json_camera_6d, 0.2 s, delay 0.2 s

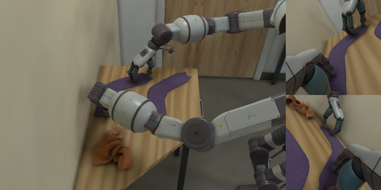R -5 -97 1806, -2 72 70, -89 30 -34, 48, tips 21 24 153, 30 92 154, 6 92 154. L -180 62 1647, -1 69 73, 20 72 -67, 48, tips 21 -23 153, 30 -92 154, 6 -92 154. Base. Camera 2010, 0 -71 -71
{"right": {"position": [-0.005, -0.097, 1.806], "rotation": [0.452, 0.628, -0.633, -0.892, 0.301, -0.337], "gripper": 0.048, "thumb": [0.021, 0.024, 0.153], "index": [0.030, 0.092, 0.154], "middle": [0.006, 0.092, 0.154]}, "left": {"position": [-0.180, 0.062, 1.647], "rotation": [0.980, -0.136, 0.146, 0.200, 0.716, -0.669], "gripper": 0.048, "thumb": [0.021, -0.023, 0.153], "index": [0.030, -0.092, 0.154], "middle": [0.006, -0.092, 0.154]}, "base": [0.000, 0.000, 0.000]}

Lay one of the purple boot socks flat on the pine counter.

{"right": {"position": [-0.008, -0.092, 1.809], "rotation": [0.452, 0.627, -0.635, -0.892, 0.298, -0.340], "gripper": 0.025, "thumb": [0.021, 0.030, 0.153], "index": [0.030, 0.085, 0.154], "middle": [0.006, 0.086, 0.154]}, "left": {"position": [-0.182, 0.063, 1.653], "rotation": [0.980, -0.138, 0.144, 0.199, 0.722, -0.663], "gripper": 0.034, "thumb": [0.021, -0.030, 0.153], "index": [0.030, -0.085, 0.154], "middle": [0.006, -0.084, 0.154]}, "base": [0.000, 0.000, 0.000]}
